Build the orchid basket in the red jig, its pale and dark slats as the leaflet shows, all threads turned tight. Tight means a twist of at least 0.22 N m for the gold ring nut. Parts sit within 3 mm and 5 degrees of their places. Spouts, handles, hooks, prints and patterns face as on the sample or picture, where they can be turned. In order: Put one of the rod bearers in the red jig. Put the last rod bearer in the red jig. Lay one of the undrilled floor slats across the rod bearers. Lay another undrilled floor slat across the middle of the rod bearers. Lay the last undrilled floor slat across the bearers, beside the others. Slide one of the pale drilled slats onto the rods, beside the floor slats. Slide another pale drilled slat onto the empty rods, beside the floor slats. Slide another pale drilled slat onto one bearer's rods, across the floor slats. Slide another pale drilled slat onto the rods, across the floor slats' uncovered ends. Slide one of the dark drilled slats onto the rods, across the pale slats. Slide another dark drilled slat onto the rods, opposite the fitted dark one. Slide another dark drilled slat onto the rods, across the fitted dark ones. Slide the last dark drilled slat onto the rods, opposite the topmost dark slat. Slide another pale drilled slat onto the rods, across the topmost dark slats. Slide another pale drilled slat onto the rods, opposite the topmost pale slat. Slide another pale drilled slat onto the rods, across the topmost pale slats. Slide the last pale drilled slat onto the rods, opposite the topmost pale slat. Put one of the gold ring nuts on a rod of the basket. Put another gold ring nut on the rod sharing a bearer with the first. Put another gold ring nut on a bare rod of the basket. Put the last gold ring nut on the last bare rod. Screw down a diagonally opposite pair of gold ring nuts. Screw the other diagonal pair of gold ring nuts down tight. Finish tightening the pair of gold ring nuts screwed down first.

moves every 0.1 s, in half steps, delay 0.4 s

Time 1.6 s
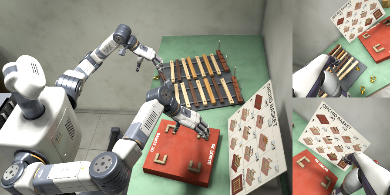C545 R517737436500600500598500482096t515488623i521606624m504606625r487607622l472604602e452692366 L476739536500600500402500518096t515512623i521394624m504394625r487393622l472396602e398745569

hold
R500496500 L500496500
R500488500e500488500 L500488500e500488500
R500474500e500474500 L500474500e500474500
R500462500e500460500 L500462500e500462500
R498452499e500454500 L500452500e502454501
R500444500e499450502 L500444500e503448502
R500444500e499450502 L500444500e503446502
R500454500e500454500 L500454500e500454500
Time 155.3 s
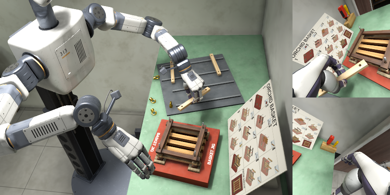C545 R469694377500600500587500450096t515488623i521606624m504606625r487607622l472604602e367659375 L524756497500600500439500579014t515467624i523438625m506438625r490458556l478458551e482716594

L444500368500562500500
L445500371498558499500
L452502384498548499500
L459506403498536499500
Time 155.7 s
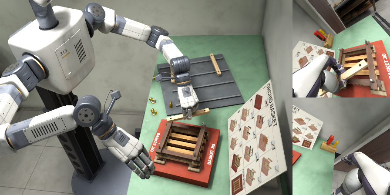C545 R469694377500600500587500450096t515488623i521606624m504606625r487607622l472604602e367659375 L513754469500600501486499599014t515467624i523438625m506438625r490458556l478458551e489719574

L469510429500526500500
L481516457500516500500
L491514479500508500500
hold
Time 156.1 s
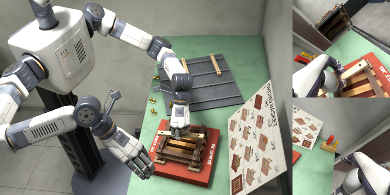C545 R469694377500600500587500450096t515488623i521606624m504606625r487607622l472604602e367659375 L503754445500600500523500597014t515467624i523438625m506438625r490458556l478458551e491718549

hold
L500500500498500499500
L500500500
hold
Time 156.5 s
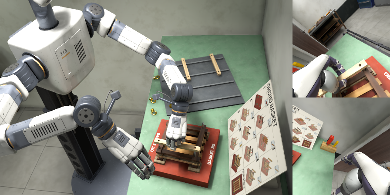C545 R469694377500600500587500450096t515488623i521606624m504606625r487607622l472604602e367659375 L499757437500600501532499595014t515467624i523438625m506438625r490458556l478458551e489717537

hold
hold
L500502500499500502500t502480493i499511497m500510496r500499499
L500504500
L500506500
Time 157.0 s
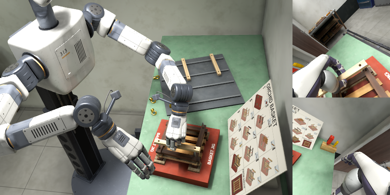C545 R469694377500600500587500450096t515488623i521606624m504606625r487607622l472604602e367659375 L499757437501600500533500594014t515467624i523438625m506438625r490458556l478458551e489717537

L500508500e502498501
L500512500e502498501
L500514500
L500514500
L500512500
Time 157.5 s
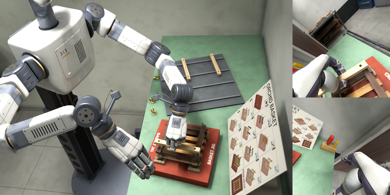C545 R469694377500600500587500450096t515488623i521606624m504606625r487607622l472604602e367659375 L499758437500600500533500594014t515467624i524439625m506438625r490457556l478458551e489718537

L500506500
hold
hold
L500500500
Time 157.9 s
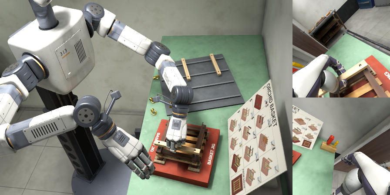C545 R469694377500600500587500450096t515488623i521606624m504606625r487607622l472604602e367659375 L499761437500600500533500594014t515467624i524438625m506438625r490457556l478458551e489718537

hold
L500506500
L500512500
L500522500
L500528500t502480493i498510496m499509496
L500528500t501490497i499505498m500505498
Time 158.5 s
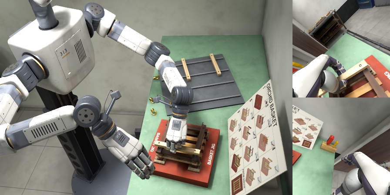C545 R469694377500600500587500450096t515488623i521606624m504606625r487607622l472604602e367659375 L499761437500600500533500594014t515467624i524438625m506438625r490457556l478458551e488718537

L500522500t500501500i500499500m501500500
L500512500t500502500i500498500m500498500
Lt500504500i500496500m500496500
Li500496500m500496500
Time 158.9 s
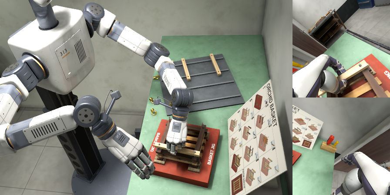C545 R469694377500600500587500450096t515488623i521606624m504606625r487607622l472604602e367659375 L499765437500600500533500594014t515467624i524438625m506438625r490457556l478458551e487720537

Lt500503500
Lm500499500r500502504l501502502
L500496500r500501504l501503503
L500482500r500502507l500502505
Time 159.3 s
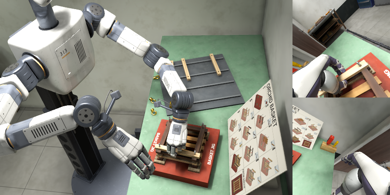C545 R469694377500600500587500450096t515488623i521606624m504606625r487607622l472604602e367659375 L499768437500600500533500594019t515470624i524436625m506436625r490457556l478458551e486721537

L500464507500502500500
L502448529500506500500r500500504l500500502
L502442557500512500500t501501500m500499500r500500502l501500502
L503448594500518500500r500500502
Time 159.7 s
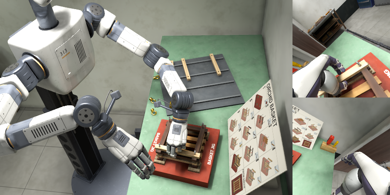C545 R469694377500600500587500450096t515488623i521606624m504606625r487607622l472604602e367659375 L499768437500600500533500594025t514473624i524433625m506433625r490459559l479460553e487721537

L506460626500522500500r500500502
L505476644500524500500l500500502
L504486648502528501500r500500501
L504494648502530501500
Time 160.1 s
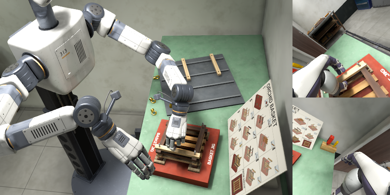C545 R469694377500600500587500450096t515488623i521606624m504606625r487607622l472604602e367659375 L499759442500600500536500593025t515473624i524433625m506433625r490459564l478461557e489718541

L504498648502532501500e492476618
L504502648501532503500
L506502649501534503500
L506502649502534501500
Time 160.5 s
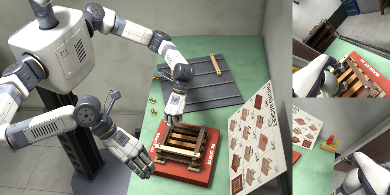C545 R470694377500600500587500450096t515488623i521606624m504606625r487607622l472604602e367659375 L500753467501600499550500586026t515474624i524433625m506432625r490459566l479461559e491717563

L506504649502536501500
L504506648502536501500
L505510646502536501500
L504512648502536501500
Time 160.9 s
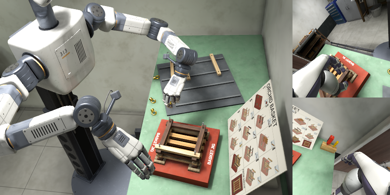C545 R469694377500600500587500450096t515488623i521606624m504606625r487607622l472604602e367659375 L501753496500600499568500574026t515474624i524433625m506432625r490460566l478461559e489712586

L506514649502536501500
L504518648502536501500
L506522645500534500500
L506528642500532500500
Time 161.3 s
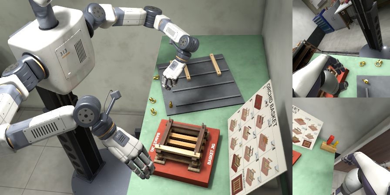C545 R469694377500600500587500450096t515488623i521606624m504606625r487607622l472604602e367659375 L502754524501600500583500556026t515474624i524433625m506432625r490460566l478461559e483705604

L506534642502532501500
L504544641502530501500
L505554635502530501500
L505568623500526500500
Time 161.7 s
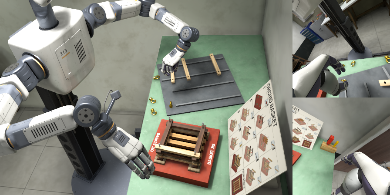C545 R469694377500600500587500450096t515488623i521606624m504606625r487607622l472604602e367659375 L503757553500600499594500535026t515474624i524433625m506432625r490460566l478461559e476694617

L503580606500524500500
L503584575501520498500
L502578545501514498500e504532489
L502560520501510498500e508528486
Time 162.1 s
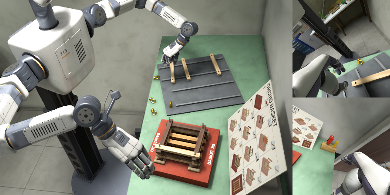C545 R469694377500600500587500450096t515488623i521606624m504606625r487607622l472604602e367659375 L504765580500600499599500515026t515474624i524433625m506432625r490460566l478461559e470686624

L500540507
L500518500
hold
hold
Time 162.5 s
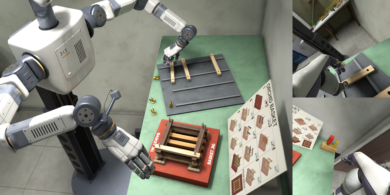C545 R469694377500600500587500450096t515488623i521606624m504606625r487607622l472604602e367659375 L505780596500600499600500502026t515474624i524433625m506432625r490460566l478461559e470690624

hold
hold
hold
hold
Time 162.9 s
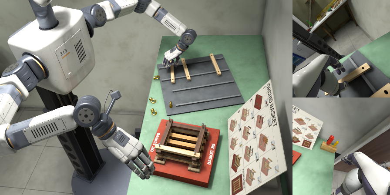C545 R469694377500600500587500450096t515488623i521606624m504606625r487607622l472604602e367659375 L505786597500600500600500499026t515474624i524433625m506432625r490460566l478461559e470692622

L500508500502502501500
L498516499
L498526499
L500528500500502500500t500495500i500505500m500505500
L500526500
L500520500t500495500i500505500m500505500
Lt500496500i500506500m500505500
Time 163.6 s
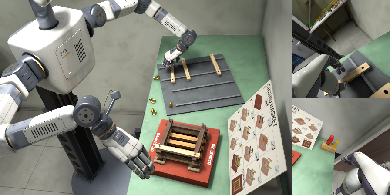C545 R469694377500600500587500450096t515488623i521606624m504606625r487607622l472604602e367659375 L505787597500600500600500499026t515474624i524433625m506432625r490460566l478461559e471694622

L499504502t500501500i500501500m500505500
Lt500495498i499503499m500502499
Lt501486495i499506497m499504497r500500497l501499498
Lt502477492i498509496m499507496
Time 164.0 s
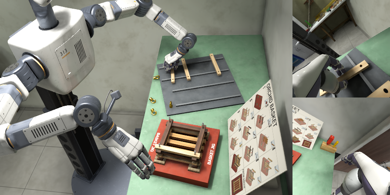C545 R469694377500600500587500450096t515488623i521606624m504606625r487607622l472604602e367659375 L505792597500600500600500498018t515470625i524437626m506437625r490460566l478461559e471697620

Li498510497m499508496r500500497l501500497
L500498500i498510497m500509496r500500497l500500498
L500484500l500500498
L499466497500498500500r500500497l500500498
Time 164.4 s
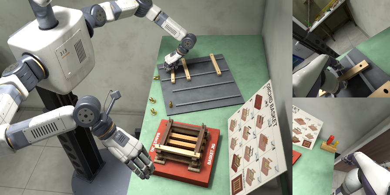C545 R469694377500600500587500450096t515488623i521606624m504606625r487607622l472604602e367659375 L505792597500600500600500498015t515469624i524439625m506438625r490459566l479461559e471697620

L500440493500492500500r500500497l501499498
L501422482499486502500
L503404458499478502500r500499497l500499498
L505398431499472502500
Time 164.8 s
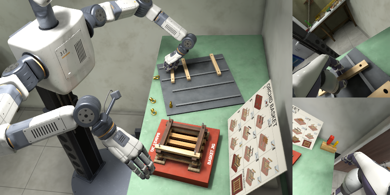C545 R469694377500600500587500450096t515488623i521606624m504606625r487607622l472604602e367659375 L505791597500600500600500498014t515468624i523439625m506438625r490460562l479460556e471697620

L507406405500468500500
L507422388500466500500r500499498l500499498
L508440375499464502500
L509452369499460502500
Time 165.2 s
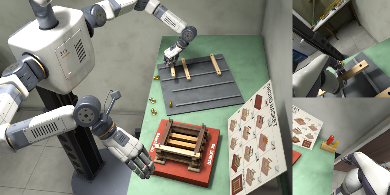C545 R469694377500600500587500450096t515488623i521606624m504606625r487607622l472604602e367659375 L505777594499600500600501506014t515468624i523439625m506438625r490459559l479459553e470689624

L508466366499460502500r499499499
L507472363498458499500
L508480362498458499500e530542457
L508484362498456499500e534540450
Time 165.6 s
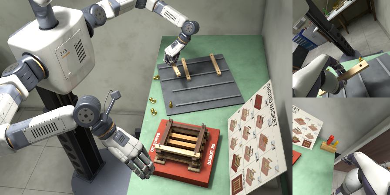C545 R469694377500600500587500450096t515488623i521606624m504606625r487607622l472604602e367659375 L506761573499600500596500528014t515468624i523439625m506438625r490458556l478458551e472687623

L508490362499456502500
L507492361499456502500
L507496361500458500500
L508498362498460499500
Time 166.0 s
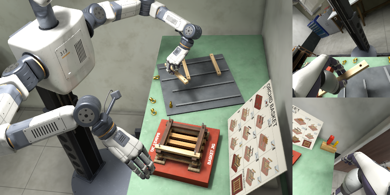C545 R469694377500600500587500450096t515488623i521606624m504606625r487607622l472604602e367659375 L508755547500600500585501553014t515468624i523439625m506438625r490458555l478458551e477696615

L509500360498462499500
L508502362498462499500
L507502363498466499500
L508504371498470499500
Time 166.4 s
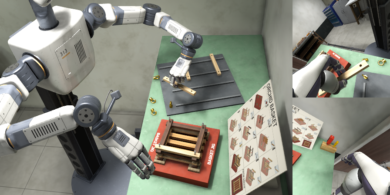C545 R470694377500600500587500450096t515488623i521606624m504606625r487607622l472604602e367659375 L509754520499600500566501575014t515468624i523439625m506438625r490458555l478458551e483705603

L507506388499476497500e519514416
L505510411501482498500e513508434
L504516442501488498500
L501518466500492500500
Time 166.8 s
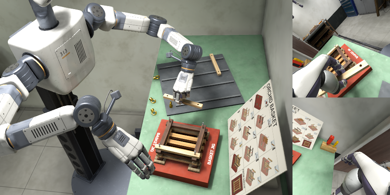C545 R469694377500600500587500450096t515488623i521606624m504606625r487607622l472604602e367659375 L511753493499600499546502589014t515468624i523439625m506438625r490458555l478458551e489712586

L503512488
L500506496498498499500
L500502500
hold
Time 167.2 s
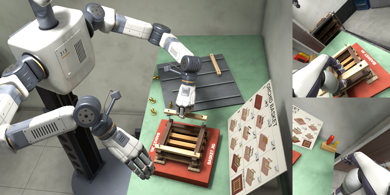C545 R469694377500600500587500450096t515488623i521606624m504606625r487607622l472604602e367659375 L511755474499600499534501594014t515468624i523439625m506438625r490458555l478458551e492715571

hold
hold
L501502503502502501500
L501504503
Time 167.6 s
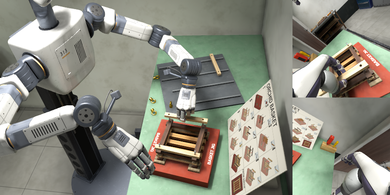C545 R470694377500600500587500450096t515488623i521606624m504606625r487607622l472604602e367659375 L512757472500600499532502595014t515468624i523439625m506438625r490458555l478458551e492716570

L502506501
L500510500
L500512500
L500512500
L500512500
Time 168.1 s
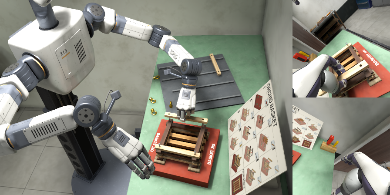C545 R469694377500600500587500450096t515488623i521606624m504606625r487607622l472604602e367659375 L512757473500600499532501595014t515468624i523439625m506438625r490458555l478458551e492715570

L500512500
L500510500
hold
hold
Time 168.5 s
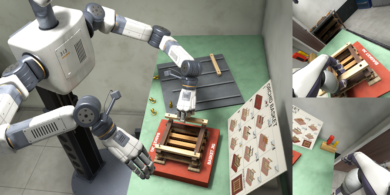C545 R469694377500600500587500450096t515488623i521606624m504606625r487607622l472604602e367659375 L512759473499600499532501595014t515468624i523439625m506438625r490458555l478458551e491716570

hold
L500508500
L500516500t502481494i499511496r500499500
L500526500
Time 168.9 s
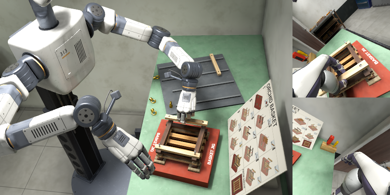C545 R469694377500600500587500450096t515488623i521606624m504606625r487607622l472604602e367659375 L512761473499600499532501595014t515468624i523439625m506438625r490458555l478458551e491717570

L500530500t502486495i499508497m499507497
L500528500t501495498i499502499m500502499r500501500
L500518500t500501500i499498500m500499500
Lt500503500i499496500m500497500
